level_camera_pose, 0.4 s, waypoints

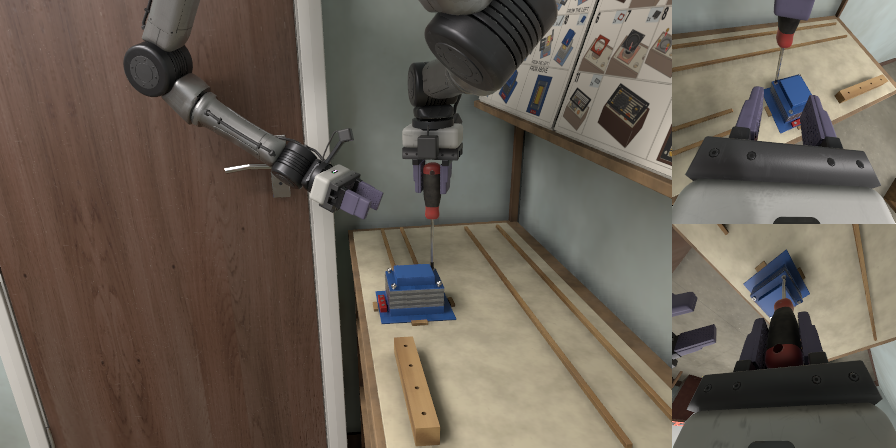R 158 257 879, 1 100 0, 93 -1 -37, 33. L 46 304 931, 82 36 -44, -47 0 -88, 45. Base. Camera 489, -2 34 94, 100 5 0
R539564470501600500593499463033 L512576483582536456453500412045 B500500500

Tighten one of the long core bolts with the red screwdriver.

R539565469500600501521501402000
